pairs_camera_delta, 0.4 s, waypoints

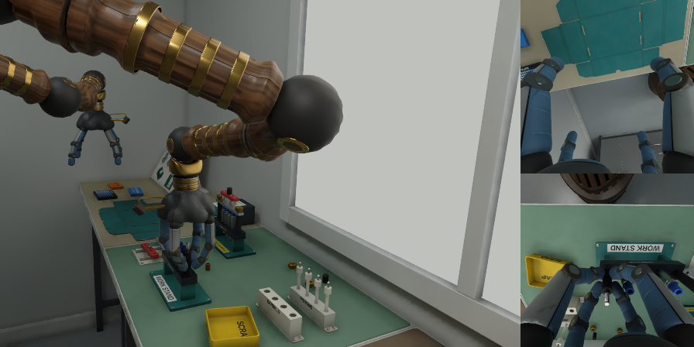R -176 209 982, -2 98 21, 29 -20 94, 22, tips 0 -21 179, 20 -1 178, 0 21 179, -21 0 179. L -621 -61 1549, -4 98 20, 88 13 -46, 195, tips 0 110 179, 110 0 179, 0 -110 179, -110 0 179. Camera 520, 4 -98 -20

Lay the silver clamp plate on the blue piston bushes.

R: position x=-2 y=-67 z=-5 rotation rx=+0.0 ry=-1.0 rz=-0.1 grip=+1 thumb thumb_x=+0 thumb_y=+0 thumb_z=+0 index index_x=+1 index_y=+1 index_z=+1 middle middle_x=+0 middle_y=+0 middle_z=+0 ring ring_x=+0 ring_y=+0 ring_z=+0 | L: position x=+0 y=+0 z=+0 rotation rx=+0.0 ry=+0.0 rz=-0.1
